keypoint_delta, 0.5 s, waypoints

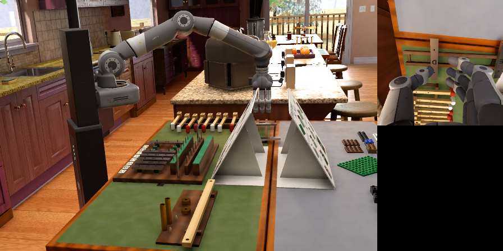R 334 518 2055, -1 100 0, -18 0 -98, 30, tips 0 -28 176, 30 26 178, 0 26 178, -30 26 178. Base. Camera 627, -2 27 96, 100 6 0

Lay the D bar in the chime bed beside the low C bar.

R516513513502499506501499497t500500500i500500500m500500500r500500500 B500500500
